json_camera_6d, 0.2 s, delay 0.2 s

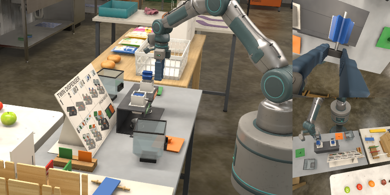R 66 -104 2066, -4 93 38, 23 -36 90, 34. Base. Camera 888, 4 -92 -38
{"arm": {"position": [0.066, -0.104, 2.066], "rotation": [-0.973, -0.124, 0.196, 0.228, -0.359, 0.905], "gripper": 0.034}, "base": [0.000, 0.000, 0.000]}

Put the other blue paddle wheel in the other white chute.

{"arm": {"position": [0.066, -0.097, 2.069], "rotation": [-0.973, -0.123, 0.196, 0.228, -0.366, 0.902], "gripper": 0.000}, "base": [0.000, 0.000, 0.000]}
